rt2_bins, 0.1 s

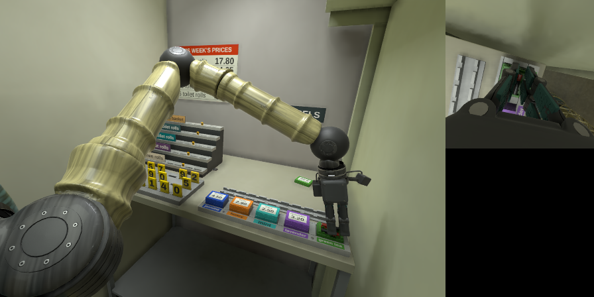R 147 -803 895, -17 -20 -96, -77 63 0, 14. Camera -212 -368 1249, 92 -26 -30, -26 -96 4

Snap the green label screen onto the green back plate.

0 137 124 133 130 127 126 223
